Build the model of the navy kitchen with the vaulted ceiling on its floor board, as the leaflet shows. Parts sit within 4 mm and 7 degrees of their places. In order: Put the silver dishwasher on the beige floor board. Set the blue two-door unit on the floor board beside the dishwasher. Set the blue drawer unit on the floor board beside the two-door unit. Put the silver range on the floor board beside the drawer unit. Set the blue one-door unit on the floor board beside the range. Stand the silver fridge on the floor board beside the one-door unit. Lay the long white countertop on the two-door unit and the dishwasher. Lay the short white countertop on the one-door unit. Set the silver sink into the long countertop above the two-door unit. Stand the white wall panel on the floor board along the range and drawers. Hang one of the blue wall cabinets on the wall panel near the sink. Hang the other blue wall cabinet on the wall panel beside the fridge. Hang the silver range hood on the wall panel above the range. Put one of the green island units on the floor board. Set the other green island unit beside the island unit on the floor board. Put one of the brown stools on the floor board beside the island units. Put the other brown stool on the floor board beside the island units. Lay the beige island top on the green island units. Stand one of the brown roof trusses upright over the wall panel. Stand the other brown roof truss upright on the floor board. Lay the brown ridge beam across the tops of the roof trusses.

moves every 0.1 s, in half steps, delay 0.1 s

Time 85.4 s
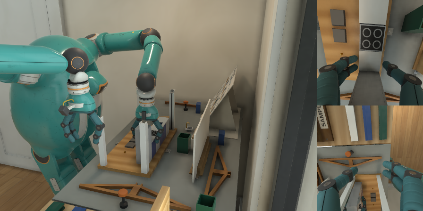C521 R444598431500600500405500530057t500463645i512537646m488537646e375531403 L490629489501600501596499470057t500538646i512463647m488463646e491540557

L500460500
L507436509500502500500
L520420526502508500500
L536418548504514500500
L551428569504518500500
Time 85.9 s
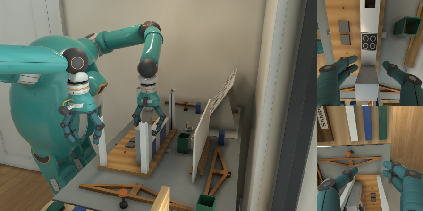C521 R444598431500600500405500530057t500463645i512537646m488537646e375531403 L494612494501600502594499465057t500538646i512463647m488463646e492530565

L562440584504524500500
L567448593504526500500
L567452593504526500500
L567454593504526498500
L569456593504526498500
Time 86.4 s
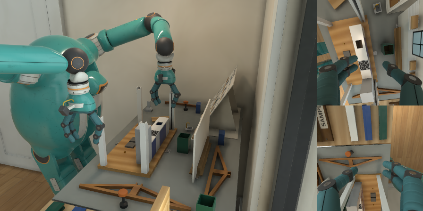C521 R444598431500600500405500530057t500463645i512537646m488537646e375531403 L511597519502600504583500444057t500538646i512463647m488463646e495524588

L569458593506526499500
L569466595506526499500e492490565
L571478597504528498500e490494563
L567506591504526498500
L556546580504522498500
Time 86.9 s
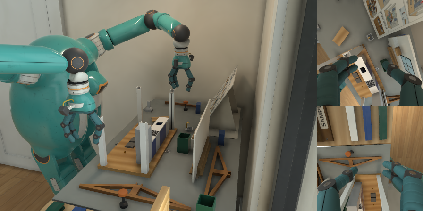C521 R444598431500600500405500530057t500463645i512537646m488537646e375531403 L530590544505600507567502426057t500538646i512463647m488463646e493523606

L541584556504516498500
L521608528502510498500
L507614511
L500608502
L498588500
